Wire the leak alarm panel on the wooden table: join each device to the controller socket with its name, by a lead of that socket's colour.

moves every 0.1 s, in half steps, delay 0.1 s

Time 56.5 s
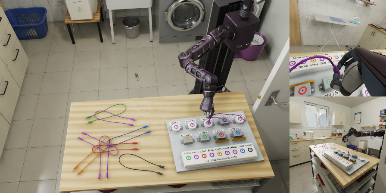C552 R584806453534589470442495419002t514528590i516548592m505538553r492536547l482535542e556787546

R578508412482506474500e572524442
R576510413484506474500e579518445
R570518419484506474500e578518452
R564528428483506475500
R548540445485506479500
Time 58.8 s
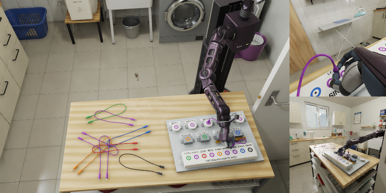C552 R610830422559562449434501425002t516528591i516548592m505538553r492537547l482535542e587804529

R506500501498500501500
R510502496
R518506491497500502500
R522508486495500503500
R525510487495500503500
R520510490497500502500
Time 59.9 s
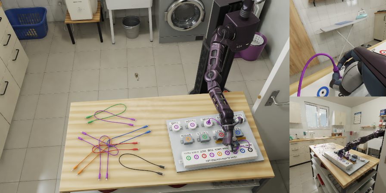C552 R616833418558561447434497425002t516528591i516548592m505538553r492537547l482535542e595804526

hold
R500498504497500499500
R499502506496500498500
R499504506
R500504504499500498500
R502506503
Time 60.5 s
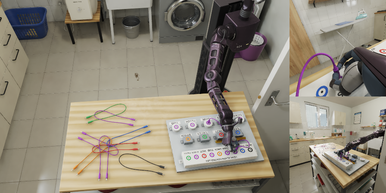C552 R615834418559560446434496425002t516528591i516548592m505538553r492537547l482535542e595805526

R502506503
R502504503
hold
Rt500509496i500492496
Rt500510495i501490494
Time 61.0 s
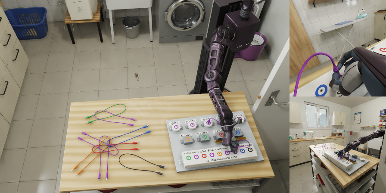C552 R615835418559559446434496425002t516528590i516548591m505538553r492537547l482535542e595806526

Rt501512493i502489493
Rt501514492i503488492
R501502502t501516491i503486490
R503504501
R503506501
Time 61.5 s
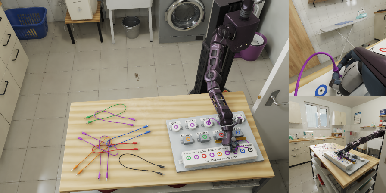C552 R615835418559560446434496425002t516528590i515548591m505538553r492537547l482535542e596805526

R503508501
R503510501
R503512501
R504512502
hold
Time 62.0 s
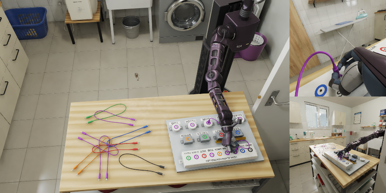C552 R615836418559559445434496425002t518528590i516548591m505538553r492537547l482535542e597805526

hold
hold
R501506502
hold
R502508503
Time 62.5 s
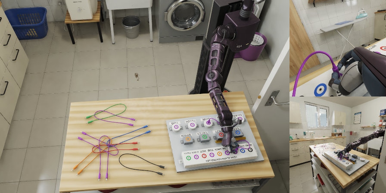C552 R615837417559559446434496425002t518528590i516548591m505538553r492537547l482535542e597805526

R502510503
hold
R501510502t498516491i502486492
hold
hold
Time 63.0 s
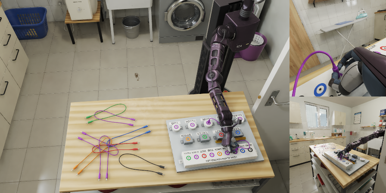C552 R615837418559559445434496425002t518528590i516548591m505538553r492537547l482535542e597805526

R501504502t498512493i501489493
R501498502t499504498i500496498
Rt500499500i499501500
R501496502t500497500i497503500
R502488503t500496500i499504500
